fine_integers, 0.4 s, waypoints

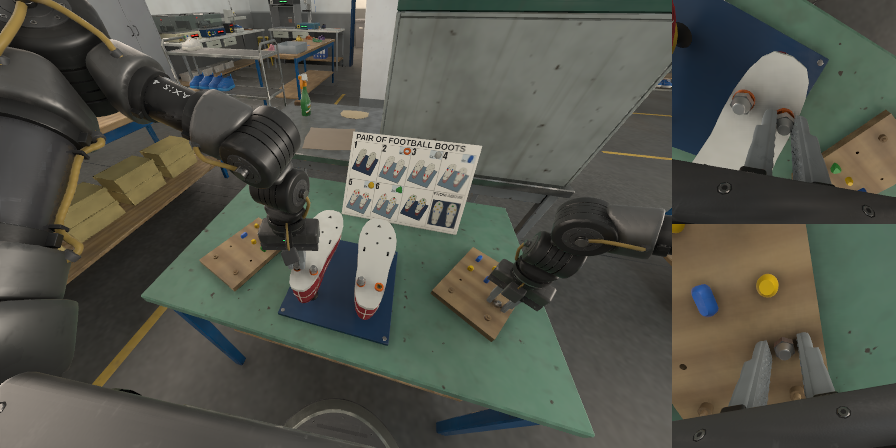R 468 -365 31, 0 0 -100, -65 -76 0, 25. L 411 150 171, 0 0 -100, -14 99 0, 15. Base. Camera 130 13 593, 70 12 -71, 16 -99 0
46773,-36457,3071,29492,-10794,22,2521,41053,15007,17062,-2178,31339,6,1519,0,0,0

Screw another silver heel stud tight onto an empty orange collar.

46783,-36450,3062,29490,-10794,20,2521,41051,15020,17067,-1983,31358,-4,3019,0,2,0
